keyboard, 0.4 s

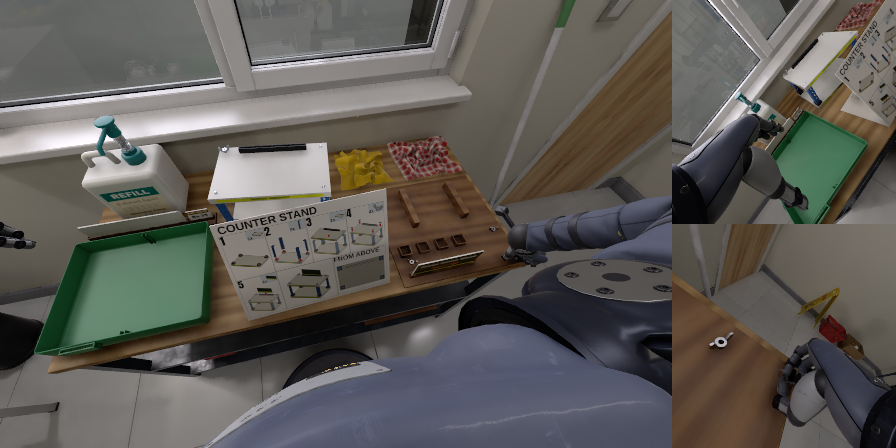R 562 732 347, 0 100 0, 97 0 23, 2, tips 18 34 106, 19 57 108, 6 43 66, -10 41 59, -21 40 53. L -512 354 138, 0 100 0, -18 0 -98, 96, tips 15 12 123, 21 -104 125, 4 -106 125, -13 -107 121, -28 -104 102. Base. Head -20 57. Camera 736, 0 84 55, 100 0 0

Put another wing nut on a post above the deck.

R> a1 r15 q1 x2 middle 0 1 -3 ring 0 1 -2 little 0 1 -2 L> x1
